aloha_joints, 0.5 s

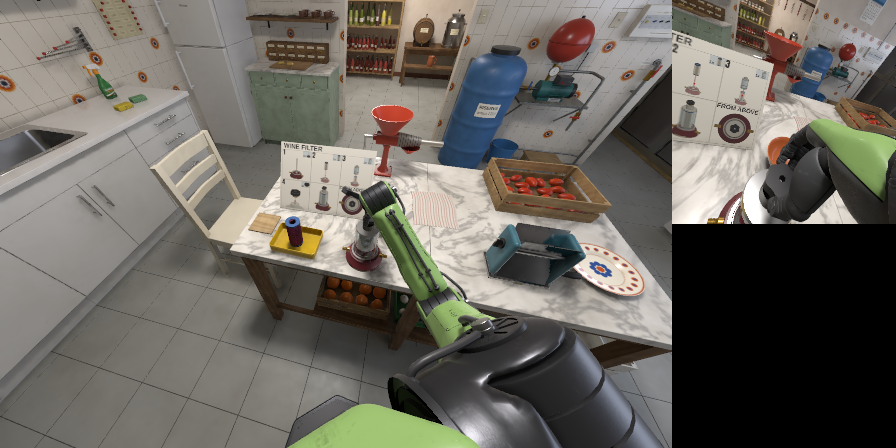R joints 19 27 105 -95 63, 547 -370 1022, 19 9 -98, 49 -87 1, 39, tips 14 19 125, 24 73 126, 6 72 125, -10 42 56. Torso joints 812. Base. Camera 119 -36 1567, 61 -30 -73, -44 -90 0
[0.324, 0.477, 1.841, -1.664, 1.094, 0.40, 0.014, 0.019, 0.125, 0.024, 0.073, 0.126, 0.006, 0.072, 0.125, -0.010, 0.042, 0.056, 0.812, 0.000, 0.000, 0.000]

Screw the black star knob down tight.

[0.333, 0.426, 1.840, -1.539, -0.012, 0.48, 0.014, 0.015, 0.125, 0.024, 0.077, 0.126, 0.006, 0.076, 0.125, -0.010, 0.042, 0.059, 0.812, 0.000, 0.000, 0.000]
